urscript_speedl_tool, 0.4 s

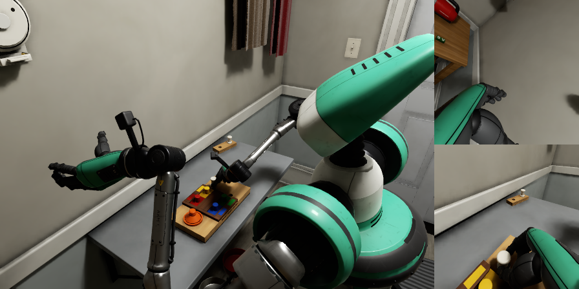R -20 712 927, -55 82 15, 26 0 97, 4, tips 15 34 124, 16 62 125, 7 45 62, -10 42 56, -22 42 51. L -302 315 523, -66 4 75, 70 -35 63, 96, tips 15 12 123, 21 -106 124, 4 -106 125, -13 -107 122, -28 -104 102. Base. Camera 771, -1 50 87, 100 1 0

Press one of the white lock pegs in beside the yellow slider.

speedl(in_tool([-0.016, -0.001, 0.018, 0.00, 0.00, 0.00]), a=5) # right
rq_move(255) # right
set_thumb([0.000, 0.000, 0.000]) # right
set_index([0.000, 0.000, 0.000]) # right
set_middle([0.000, 0.000, 0.000]) # right
set_ring([0.000, 0.000, 0.000]) # right
set_little([0.000, 0.000, 0.000]) # right
speedl(in_tool([0.000, 0.000, 0.000, 0.00, 0.00, 0.00]), a=5) # left
rq_move(0) # left
set_thumb([0.000, 0.000, 0.000]) # left
set_index([0.000, 0.000, 0.000]) # left
set_middle([0.000, 0.000, 0.000]) # left
set_ring([0.000, 0.000, 0.000]) # left
set_little([0.000, 0.000, 0.000]) # left
set_base([0.000, 0.000, 0.000])
